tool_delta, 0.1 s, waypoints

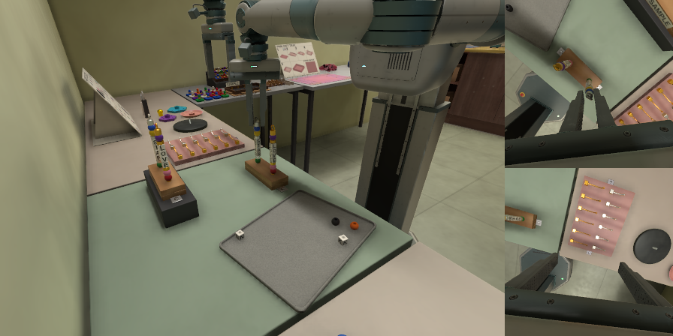R -117 146 967, 0 100 0, -62 0 78, 128. L 4 235 719, 0 100 0, -99 0 12, 21. Base. Camera 400, -2 47 88, 100 4 0

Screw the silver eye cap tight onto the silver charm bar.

R500500500500500500500 L500501500500500410500 B500500500
